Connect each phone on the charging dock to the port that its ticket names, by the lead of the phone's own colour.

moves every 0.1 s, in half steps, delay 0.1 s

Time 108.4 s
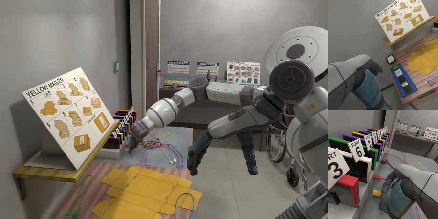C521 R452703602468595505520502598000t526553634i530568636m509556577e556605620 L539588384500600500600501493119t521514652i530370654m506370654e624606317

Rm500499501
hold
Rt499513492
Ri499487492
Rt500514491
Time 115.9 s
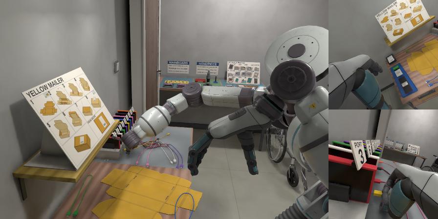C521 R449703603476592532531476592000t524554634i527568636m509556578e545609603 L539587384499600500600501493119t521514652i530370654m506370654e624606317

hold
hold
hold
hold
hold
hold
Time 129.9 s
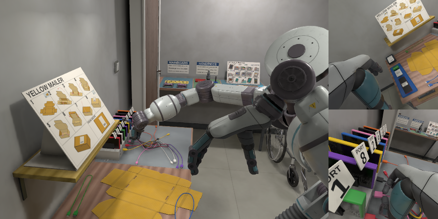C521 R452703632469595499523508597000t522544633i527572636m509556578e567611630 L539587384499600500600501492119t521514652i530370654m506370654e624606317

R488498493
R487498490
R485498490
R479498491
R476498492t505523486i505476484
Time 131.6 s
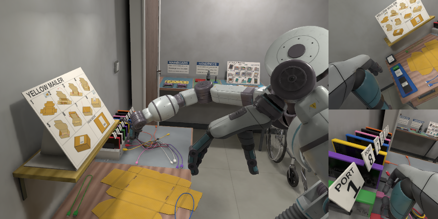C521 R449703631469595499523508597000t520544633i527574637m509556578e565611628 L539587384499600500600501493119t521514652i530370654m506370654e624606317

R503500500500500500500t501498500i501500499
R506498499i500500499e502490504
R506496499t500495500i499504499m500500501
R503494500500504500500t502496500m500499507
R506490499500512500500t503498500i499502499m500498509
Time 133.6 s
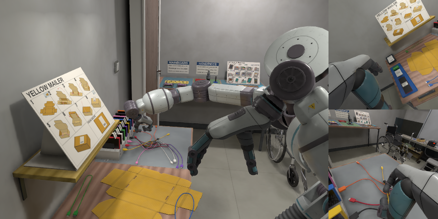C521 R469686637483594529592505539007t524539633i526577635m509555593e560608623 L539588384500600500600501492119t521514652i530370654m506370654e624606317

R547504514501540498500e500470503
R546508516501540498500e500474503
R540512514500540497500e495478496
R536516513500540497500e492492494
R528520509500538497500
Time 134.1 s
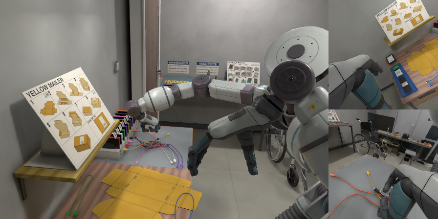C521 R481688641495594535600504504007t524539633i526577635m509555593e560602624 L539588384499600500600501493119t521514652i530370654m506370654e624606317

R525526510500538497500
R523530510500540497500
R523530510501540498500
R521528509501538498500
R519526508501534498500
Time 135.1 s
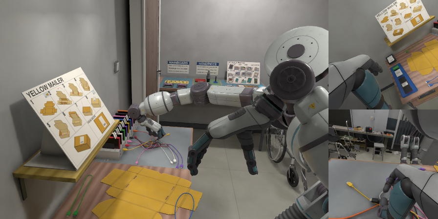C521 R491698645515593533588502453007t524539633i526577635m509555593e559612621 L539588384499600500600501493119t521514652i530370654m506370654e624606317

hold
R501504506502496501500
R504508511502494504500
R510516520502490507500
R512520527503488510500
R510524526502488507500
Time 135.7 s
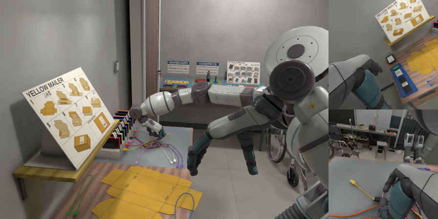C521 R492701648511593535590506458007t524539633i526577635m509555593e561611624 L539588384500600501600501493119t521514652i530370654m506370654e624606317

R506522518502492504500
R504522508
R499518504
R499512502
R500508500
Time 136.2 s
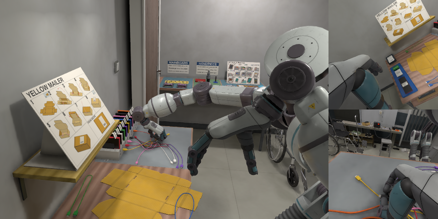C521 R493706651506593536592509462007t524539633i526577635m509555593e563613626 L539588384499600500600501493119t521514652i530370654m506370654e624606317

hold
hold
Rt500501500i500498500
Rt500505500i500495500
hold
Rt500504500i501495500
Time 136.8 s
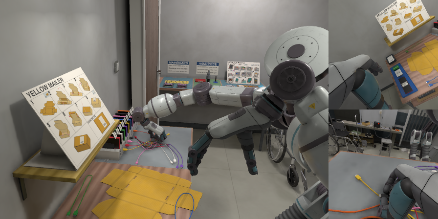C521 R493707651506593536592509462004t524541633i526575635m509555593e563613626 L539588384499600500600501493119t521514652i530370654m506370654e624606317

Rt500503500i501495500
Rt501502498i501496498
Rt501503498i501496498m500500498
Rt500504498i500496498m500500497
Ri500495498m500500497
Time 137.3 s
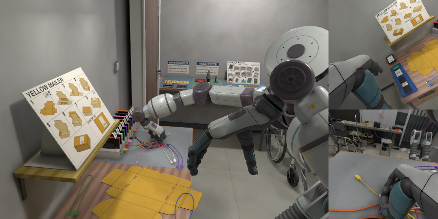C521 R493707651506593536592509462000t524543633i527571635m509555592e563613626 L539588384499600500600501493119t521514652i530370654m506370654e624606317

Rt501505498m500500497
Rt501506498i501494497
Rm500500497
Rt501507497i501493496m500500497
R500498500t501508497m500500497
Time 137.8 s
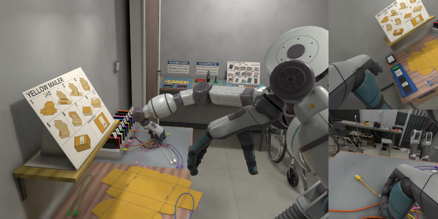C521 R493707651506593536592509462000t524543633i527571636m509555588e563613626 L539588384499600500600501493119t521514652i530370654m506370654e624606317

R500494500i502492496m500500497
R505488504500502500500
R511484509t502509496i502491495m500500498
R522488520500504500500t501510496i501490495m500500498
R532492530500506500500
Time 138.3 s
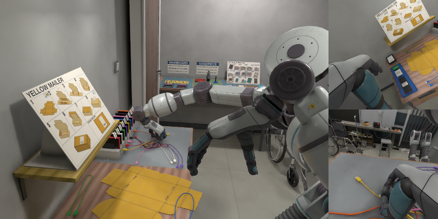C521 R494705652507593536592509461000t524544633i528571636m509555583e565612627 L539588384500600500600501493119t521514652i530370654m506370654e624606317

R543498533498508499500t502511495i502489494m500500498
R547498527498510499500
R558500517498510499500t502512494i502488493m500501498
R565500508498508499500e557482544
R572500503498508499500t502513494
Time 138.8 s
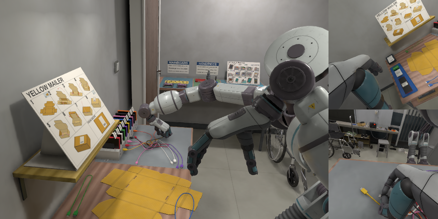C521 R505704658510593535589508455000t523544634i527571636m509555580e574610636 L539588384500600501600501493119t521514652i530370654m506370654e624606317

R574500497498508499500t503514493i503487492
R573500491498508499500i503486492
R572500483498510499500t503515492m500499501
R571500477497510498500i502485491
R569500473498510496500t502516492m500499502
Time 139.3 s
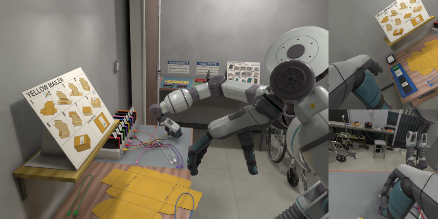C521 R524704657512593534585508449000t524544634i528571636m509556580e591607647 L539588384499600501600501492119t521514652i530370654m506370654e624606317

R560504478498508496500i504484490
R547508489498508499500t503517491
R532512502498508499500i504483490m500500501
R519514512498508499500t504518490i504483489
R510514513498506499500t503517491i503484490m500501499
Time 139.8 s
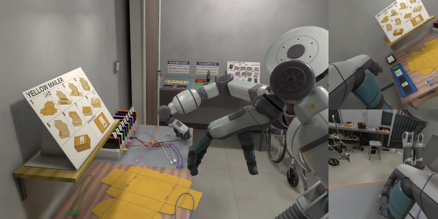C521 R538705653516593533582506442000t523544634i527571636m509555582e603606653 L539588384499600501600501492119t521514652i530370654m506370654e624606317

R504508508498504499500t502511495i502489494m500501498
R500502503t500503499i499496498m500500499
Rt499499500i495501500m500499501
Rt501499500i499501500
Rt501498500i499502500
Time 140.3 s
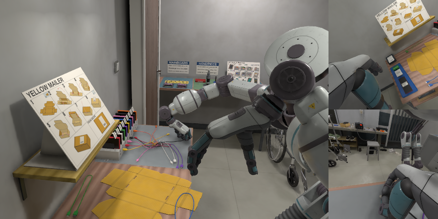C521 R540707655518593531580505440000t522544634i528570637m509555581e604607653 L539588384499600500600501493119t521514652i530370654m506370654e624606317

Ri499502500
Rt500497500i499504500m500500503
Rt500494499i499507499m500500507
Rm500500507
Rt501497500m499500506
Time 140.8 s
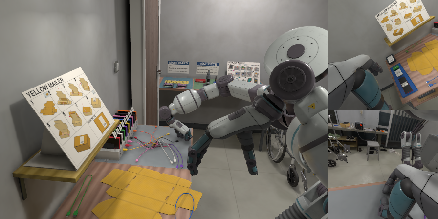C521 R540707655518593531580505440003t523541634i526574636m509554584e604607653 L539588384499600500600501493119t521514652i530370654m506370654e624606317

Rm499500504
Rm500500503
hold
hold
hold
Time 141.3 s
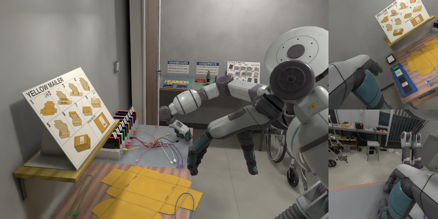C521 R540707655518593531580505440010t524537633i526579636m509554592e604607653 L539588384499600500600501493119t521514652i530370654m506370654e624606317

hold
R500498500t500501500i500499500
R500494497t501504498i501496498m500500499
R497482495t500501500i500498500m500500501e497488500
R495470491500498500500t500502499i500498499m499500500
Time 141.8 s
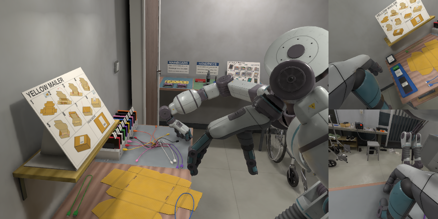C521 R540706655518593531580505440008t524538633i526578635m509554592e604607653 L539588384499600500600501493119t521514652i530370654m506370654e624606317

R493462487500492500500t500506498i501495498m500500497
R495462483500486500500t500499500i500500501m500500501
R498468480500478500500t500499501i500502501m500500501
R500476474498470499500
R499482472498464499500t500499501
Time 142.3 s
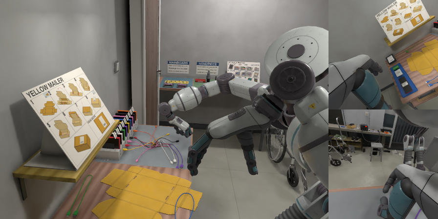C521 R538698651514593533585505448005t524540632i527576635m509554593e605603654 L539588384500600500600501493119t521514652i530370654m506370654e624606317

R499484472498462499500
R500484474500462500500
R500486474500462500500
R499488472498462499500
R501492470498462499500e502486501
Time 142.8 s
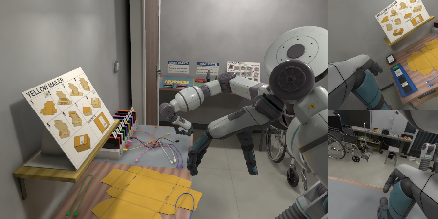C521 R538693644503594535598505479006t524539633i527577635m508554593e606602654 L539588384500600500600500493119t521514652i530370654m506370654e624606317

R501496470498462499500e502486501
R499498469500462500500e500494500
R499500469498462499500
R499502469498462499500
R501502470498462499500
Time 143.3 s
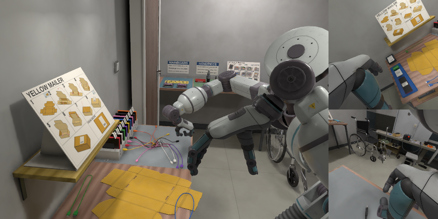C521 R537692636491594533599504514006t524539633i527577635m508554593e607600654 L539587384499600500600501493119t521514652i530370654m506370654e624606317

R499502469500462500500
R499500469500462500500
R499500469498462499500
R498502470498462499500
R498502470498462499500
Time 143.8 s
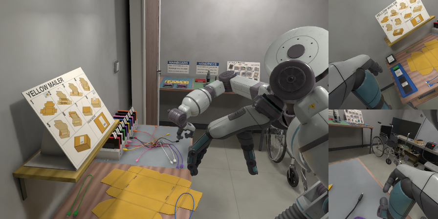C521 R537692628482595527588504547006t524539633i527577635m508554593e607600655 L539588384500600500600501493119t521514652i530370654m506370654e624606317

R499502469500462500500e506496502
R499502469500462500500e508494503
R498502470498462499500e508496503
R499502472498462499500e506494502
R498500470500462500500e509494505
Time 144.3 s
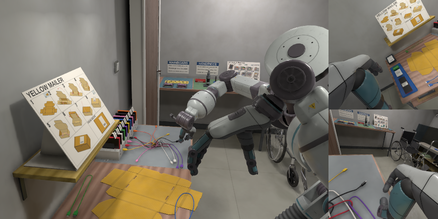C521 R536693620475595520570503572006t524539633i527577635m508554593e608599655 L539588384499600500600501493119t521514652i530370654m506370654e624606317

R498500470500462500500
R499502469498462499500
R498502470498462499500
R498500470500462500500
R498500470500462500500
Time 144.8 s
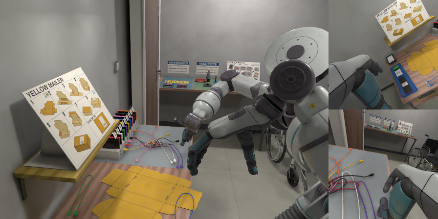C521 R535693611471595509538503592006t524539633i527577635m508554593e611599656 L539587384499600500600501493119t521514652i530370654m506370654e624606317

R498502470500462500500
R498502470498462499500
R498502470498462499500
R495500471500462500500e518496504
R495502471500460500500e518492504
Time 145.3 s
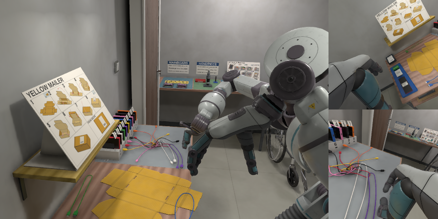C521 R534694603471596499505503600006t524539633i527577635m508554593e615600657 L539588384499600500600501492119t521514652i530370654m506370654e624606317

R497502472500460500500e522496504
R498506476500462500500
R497504478500462500500
R496506479500462500500
R498508480500462500500e536512506
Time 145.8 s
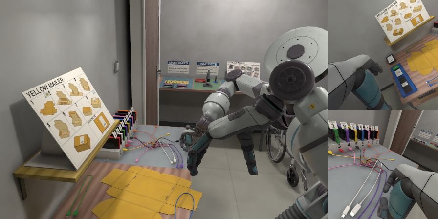C521 R534694596474596491473502596006t524539633i527577635m508554593e620599658 L539588384500600501600501492119t521514652i530370654m506370654e624606317

R498508480500462500500e541514506
R498508480500462500500
R495508481500462500500
R495510481500462500500
R496508479500462500500
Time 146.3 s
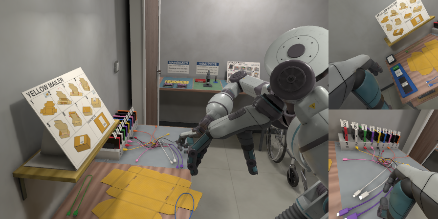C521 R533696590480597483439502580006t524539633i527577635m508554593e628601660 L539588384499600500600501493119t521514652i530370654m506370654e624606317

R498508480498462499500
R496506479500462500500
R496506482500462500500
R495508481500462500500
R495508481500462500500
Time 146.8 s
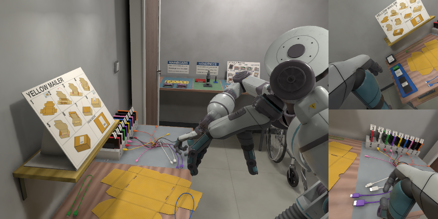C521 R533698584488597479416501554006t524539633i527577635m508554593e634601661 L539588384499600500600501493119t521514652i530370654m506370654e624606317

R496508479500462500500
R496506482500466500500
R497504488499476502500
R497504490497484500500
hold
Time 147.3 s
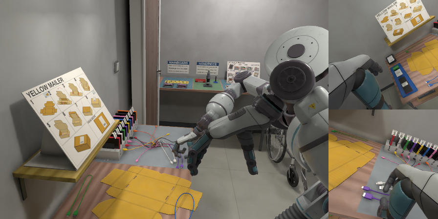C521 R532700579495597477404501526006t524539633i527577635m508554593e635602661 L539588384499600500600501493119t521514652i530370654m506370654e624606317

hold
R500500500500500500500
hold
hold
R500504497
R497508490
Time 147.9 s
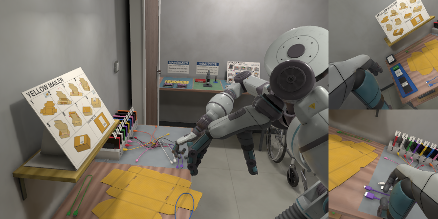C521 R532701578496597476403501523006t524539633i527577635m508554593e635602661 L539588384499600500600501493119t521514652i530370654m506370654e624606317

R496516482
R494520475
R496524479
R498522486
R501518493
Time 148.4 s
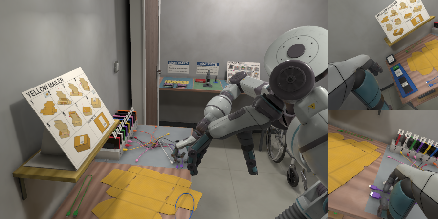C521 R531705574496597476403502523006t524539633i527577635m508554593e629603660 L539588384500600500600501493119t521514652i530370654m506370654e624606317

R500516497
R500512497e494510498
R500508497e500510500
Re503508500
Ri499500501
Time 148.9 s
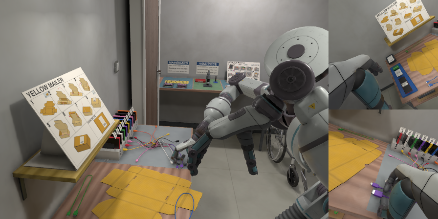C521 R531708573496597476403501523006t524539633i527577634m508554593e627605659 L539588384499600500600501492119t521514652i530370654m506370654e624606317

hold
hold
R500508500t500502500i500499501
R500510500t500505500i500496501
R503510500t500505500
Rt500504500i500501501
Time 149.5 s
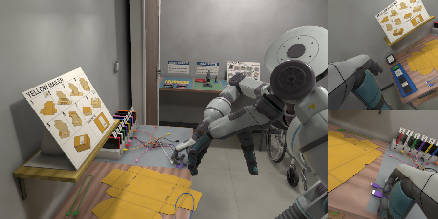C521 R530708573495597476403501523003t524541633i527576635m508554593e627605659 L539588384499600500600501493119t521514652i530370654m506370654e624606317

Rt500503500
Rt500503500
Rt500503500
Rt500503500
R501508498t500503500
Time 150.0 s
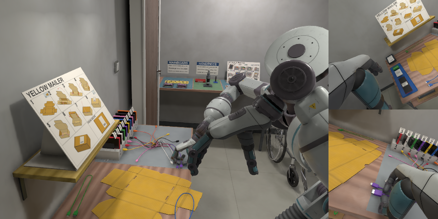C521 R531708573495597476403500523000t524547633i527576635m508554593e627605659 L539588384499600500600501493119t521514652i530370654m506370654e624606317

R500504500t500503500
R494490501500502497500t500503500
R485474503500506497500t500503500
R465452509501514498500t500503500
R449438516500520500500t500503500
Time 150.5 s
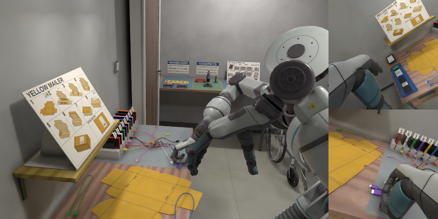C521 R529706573495597476403502525000t525551633i527576636m508554593e627605659 L539588384499600500600501493119t521514652i530370654m506370654e624606317

R436436526500524500500t500504500
R430440537500526500500t500504497i501494497m500500499
R429450549500528500500t500498500i500498500m500500501e472482496
R430456557500528500500i500496501m500500501e477484497
R429458561500528500500i500496501e474486495
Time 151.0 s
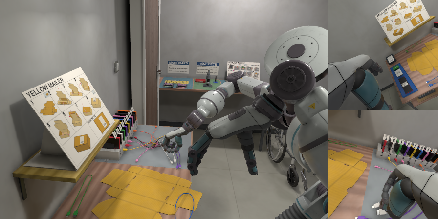C521 R515692579491597477409502542000t525556632i527574634m508554592e621601659 L539588384499600500600501493119t521514652i530370654m506370654e624606317

R429460564499528502500i501495500e477488494
R434464568500528503500i501494499e477488494
R441468573502526501500t500501499i500498499
R453478580500526500500t501506497i501495497m500499496
R463482590500528500500t500502499i500498499
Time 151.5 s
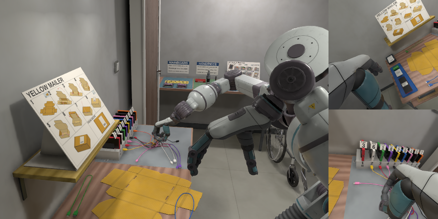C521 R495681598485597479424502565000t524551633i527569636m508554593e615598657 L539588384500600500600500492119t521514652i530370654m506370654e624606317

R472490597502528501500m500500496
R475492600500528503500m500500496e504496501
R475494600500528503500e500492500
R475496600502528501500t500502499m500501497
R476504598502528501500
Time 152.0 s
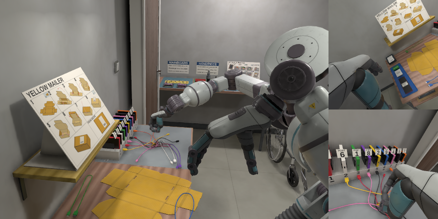C521 R487678620480596482441502580000t524552633i527569636m508554587e616597657 L539587384499600500600501493119t521514652i530370654m506370654e624606317

R479508598502528501500t500501499i500499499
R485520597502528501500
R486530596502528501500
R487534594502528501500e479504494
R487536594502526501500
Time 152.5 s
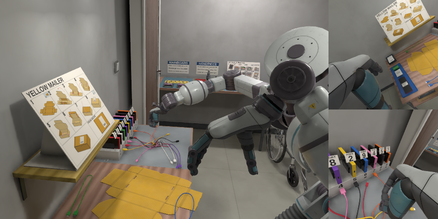C521 R481681649475596489465502594000t524552633i527569635m508555585e613599657 L539587384499600500600501492119t521514652i530370654m506370654e624606317

R484536595502526501500
R483540593502528501500
R473540590502528501500
R465544587502528501500
R455546574502528501500e423520465
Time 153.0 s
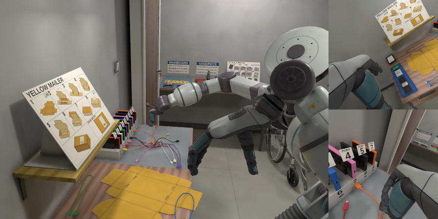C521 R477691674473596495488502599000t524552633i527569635m508555585e605601654 L539587384499600500600501493119t521514652i530370654m506370654e624606317

R450544560502528501500e414522458
R451538540502524501500
R457534522502520501500
R470522509502512501500
R482512504503506500500t500502499i500498499
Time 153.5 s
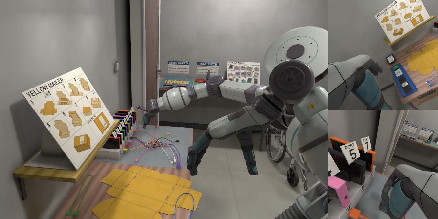C521 R465701688471596500510503599000t524552633i527569635m508555585e585608644 L538588384499600500600501493119t521514652i530370654m506370654e624606317

R494506501
R498504499
hold
hold
Ri500499499
hold
